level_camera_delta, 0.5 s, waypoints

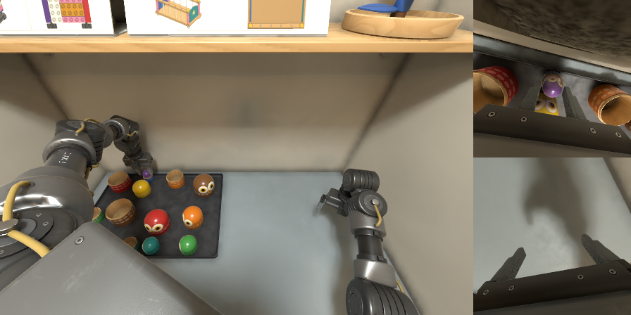R 371 637 354, 0 100 0, 88 0 -48, 110. L -452 676 616, 0 100 8, 100 0 1, 43. Base. Head 29 43. Camera 739, 0 68 73, 100 0 0

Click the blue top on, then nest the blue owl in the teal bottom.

R500499499500500500500 L460466411500500500515 B500500500
